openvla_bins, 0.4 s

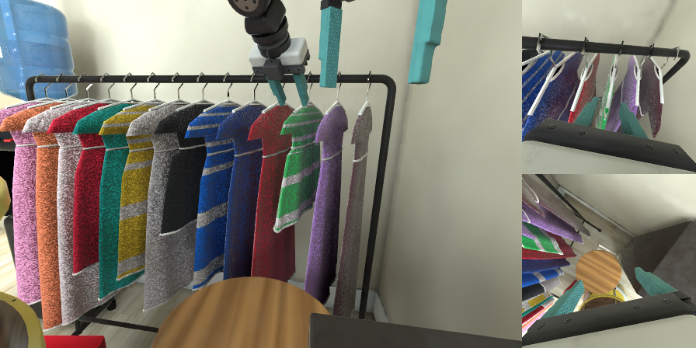R 129 -119 324, -1 97 26, 58 22 -79, 110. L 76 -178 635, 34 48 81, 88 14 -45, 46. Camera 999, 1 -97 -26

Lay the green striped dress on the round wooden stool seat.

128 128 128 128 128 128 255 142 146 159 128 128 127 77
